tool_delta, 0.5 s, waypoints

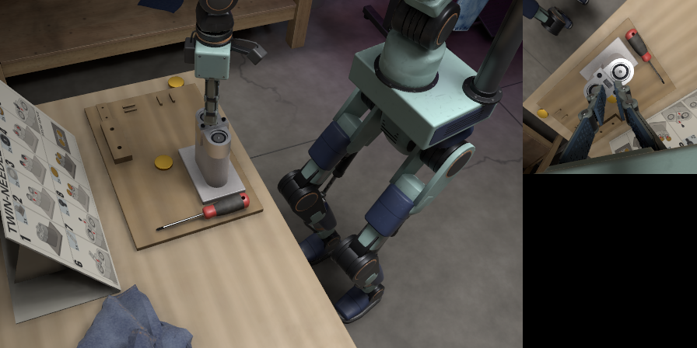R -19 844 851, 0 100 -1, -1 -1 -100, 18. Camera 1851, 7 77 64, 100 -9 0

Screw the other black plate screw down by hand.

R508497501500500378500
